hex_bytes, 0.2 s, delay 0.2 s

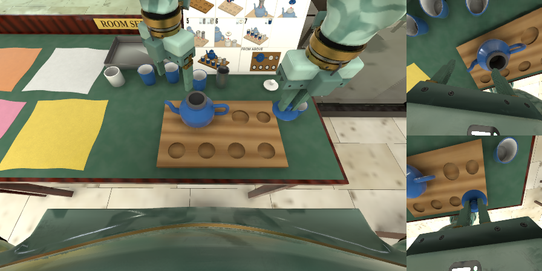R 197 282 223, 1 100 -1, 100 -1 4, 17. L -75 290 318, -1 100 0, 80 1 -60, 84. Base. Head 0 63. Camera 1270, 0 89 45, 100 0 0

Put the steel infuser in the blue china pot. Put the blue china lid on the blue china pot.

8866B77E18117FF7AFE4B7D86018047F180B7943CF800800800800800
